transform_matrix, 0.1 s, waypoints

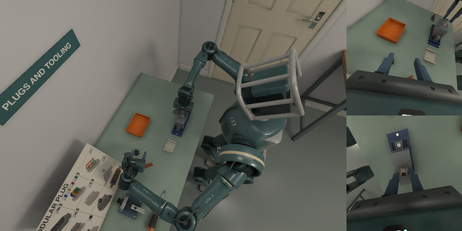R 380 -63 115, 0 0 -100, 100 -3 0, 29. L 525 267 126, 15 -80 -58, -98 -19 1, 54. Base. Camera 257 521 1096, 15 -48 -86, -94 -33 2
right matrix: 0.030 1.000 -0.001 0.380 1.000 -0.030 -0.002 -0.063 -0.002 -0.001 -1.000 0.115; gripper: 0.029
left matrix: 0.115 -0.982 0.146 0.525 -0.567 -0.186 -0.802 0.267 0.815 0.009 -0.579 0.126; gripper: 0.054
base: 0.000 0.000 0.000

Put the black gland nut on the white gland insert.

right matrix: 0.031 1.000 -0.005 0.383 1.000 -0.031 -0.004 -0.065 -0.004 -0.004 -1.000 0.130
left matrix: 0.134 -0.980 0.147 0.527 -0.599 -0.199 -0.776 0.265 0.790 0.016 -0.613 0.129
